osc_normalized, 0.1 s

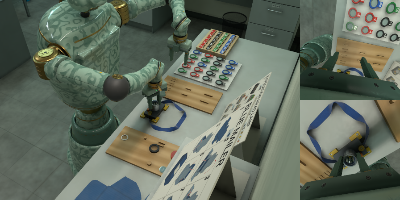R 391 34 54, 0 0 -100, -42 -91 0, 40. L 393 285 152, 0 0 -100, 100 -1 0, 68. Base. Camera 898 -881 1049, -37 63 -68, 87 49 -2

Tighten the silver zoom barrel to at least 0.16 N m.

[0.000, 0.000, 0.003, 0.000, 0.001, -0.026, 0.01, 0.000, 0.000, 0.000, 0.000, 0.000, 0.000, -0.23, 0.000, 0.000, 0.000]
